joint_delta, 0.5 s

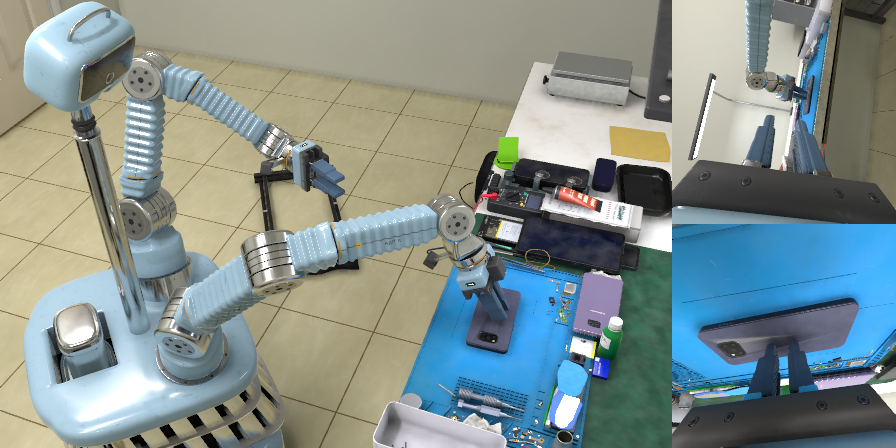R joints 39 23 35 67 -51 68 39, 588 -522 27, 35 -33 -87, 69 72 0, 16. L joints -46 12 -16 123 113 45 -49, 425 -141 120, 28 -96 1, -1 -1 -100, 26. Torso joints 243. Camera -70 -1319 1040, 30 72 -63, 91 -40 -3

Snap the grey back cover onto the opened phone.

R514490499495518509476500 L499498501501500499500500
